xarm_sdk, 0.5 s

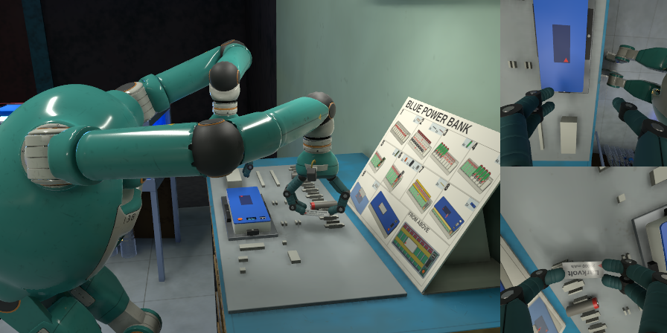R 582 -78 43, 2 0 -100, -99 16 -2, 48, tips 0 -33 132, 12 31 131, -12 31 131. L 363 66 92, -3 -1 -100, -98 -20 3, 86, tips 0 52 146, 12 -51 147, -12 -51 147. Base. Camera 512 -1047 481, -7 94 -32, 100 7 -2
right.set_servo_cartesian([582.5, -78.0, 43.0, -179.1, 0.3, -99.4])
right.set_gripper_position(321)
right.move_thumb(0.0, -33.4, 131.7)
right.move_index(11.5, 31.4, 130.8)
right.move_middle(-11.5, 31.4, 130.8)
left.set_servo_cartesian([363.3, 66.4, 92.1, 178.3, -0.4, -78.5])
left.set_gripper_position(579)
left.move_thumb(0.0, 51.9, 145.9)
left.move_index(11.5, -51.0, 146.6)
left.move_middle(-11.5, -51.2, 146.6)
base.move(0.0, 0.0, 0.0)

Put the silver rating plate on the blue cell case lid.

right.set_servo_cartesian([453.1, -19.1, 62.0, -179.3, 1.2, -145.0])
right.set_gripper_position(221)
right.move_thumb(0.0, -29.8, 131.1)
right.move_index(11.5, 29.1, 130.6)
right.move_middle(-11.5, 28.2, 129.6)
left.set_servo_cartesian([355.9, 193.9, 101.1, 179.7, 0.0, -78.6])
left.set_gripper_position(584)
left.move_thumb(0.0, 52.6, 145.8)
left.move_index(11.5, -51.5, 146.4)
left.move_middle(-11.5, -51.1, 146.9)
base.move(0.0, -0.2, 0.0)
